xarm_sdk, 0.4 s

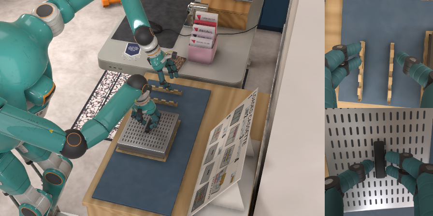R 495 131 827, 5 25 -97, 100 5 6, 16, tips 0 -16 145, 12 17 147, -12 17 146. L 514 356 857, 43 10 -89, 6 -99 -8, 50, tips 0 34 145, 12 -33 147, -12 -33 146. Base. Camera 968 -1088 2110, -24 69 -68, 95 32 0
right.set_servo_cartesian([494.9, 131.4, 826.9, 176.2, -14.1, 93.6])
right.set_gripper_position(111)
right.move_thumb(0.0, -16.3, 144.8)
right.move_index(11.5, 17.2, 146.5)
right.move_middle(-11.5, 17.2, 146.3)
left.set_servo_cartesian([514.0, 356.3, 857.0, -174.6, -26.0, 1.0])
left.set_gripper_position(334)
left.move_thumb(0.0, 33.6, 145.3)
left.move_index(11.5, -32.8, 146.6)
left.move_middle(-11.5, -33.3, 146.4)
base.move(0.0, 0.0, 0.0)

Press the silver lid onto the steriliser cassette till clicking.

right.set_servo_cartesian([508.1, 49.2, 851.3, 167.7, -11.5, 94.1])
right.set_gripper_position(329)
right.move_thumb(0.0, -33.5, 144.8)
right.move_index(11.5, 32.4, 146.6)
right.move_middle(-11.5, 32.8, 146.3)
left.set_servo_cartesian([513.9, 356.4, 856.7, -174.6, -26.0, 1.0])
left.set_gripper_position(335)
left.move_thumb(0.0, 33.3, 145.3)
left.move_index(11.5, -32.6, 146.7)
left.move_middle(-11.5, -33.4, 146.3)
base.move(0.0, 0.1, 0.0)
